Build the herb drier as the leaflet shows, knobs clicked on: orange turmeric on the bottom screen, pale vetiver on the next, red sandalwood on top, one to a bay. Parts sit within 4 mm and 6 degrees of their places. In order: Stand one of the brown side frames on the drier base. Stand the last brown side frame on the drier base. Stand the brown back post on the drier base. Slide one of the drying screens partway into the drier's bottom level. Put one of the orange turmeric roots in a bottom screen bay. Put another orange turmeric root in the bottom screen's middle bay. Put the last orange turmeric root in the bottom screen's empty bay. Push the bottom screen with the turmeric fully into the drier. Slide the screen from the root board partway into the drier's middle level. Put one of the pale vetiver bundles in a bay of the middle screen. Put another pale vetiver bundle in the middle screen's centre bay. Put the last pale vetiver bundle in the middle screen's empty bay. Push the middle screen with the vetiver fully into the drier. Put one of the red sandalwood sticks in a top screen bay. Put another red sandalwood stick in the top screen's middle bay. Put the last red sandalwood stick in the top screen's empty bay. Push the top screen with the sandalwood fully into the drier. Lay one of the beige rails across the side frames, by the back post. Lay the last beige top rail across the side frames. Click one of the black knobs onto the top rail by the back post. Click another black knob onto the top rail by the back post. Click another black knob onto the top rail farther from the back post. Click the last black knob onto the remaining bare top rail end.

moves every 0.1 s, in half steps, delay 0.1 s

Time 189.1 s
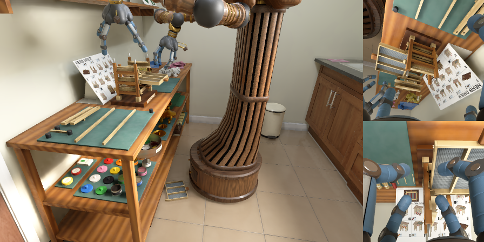C526 R473568614465594506422475443065t500459679i543500679m500544679r456500679e465496706 L432529515494597525446518418180t500600679i646500657m500401679r355500658e529493461

R478520600500500492500t500506500i488500500m500488500r513500500e542514621
R459530592499500488500t500506500i494500500m500495500r506500500e549514615
R446538581498500486500i495500500m500494500r506500500
R435540572498500486500t500505499i495500498m500495498r505500498
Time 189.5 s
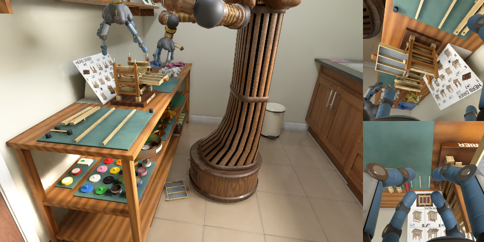C526 R467574635472596505421480443044t500469679i531500679m500533679r468500679e474498732 L432529516494597525446518418180t500600679i646500657m500401679r355500658e529494461

R429542567498500486500t500510496i486500494m500486494r514500494
R431544565498500486500t500500499i499500500m500498500r501500500e538522554
R431544567496500487500t500498501e535520542
R429544567497500488500t500495502e528520532
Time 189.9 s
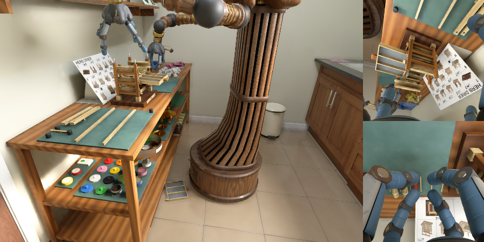C526 R451583649484599503419488443031t500474677i524500677m500525677r476500677e484504747 L432528515494597525446518418180t500600679i646500657m500401679r355500658e529493461

R431546567497500488500m500503501e521522523
R431542565496500487500
R433544564496500487500i501500500
R443552555497500490500
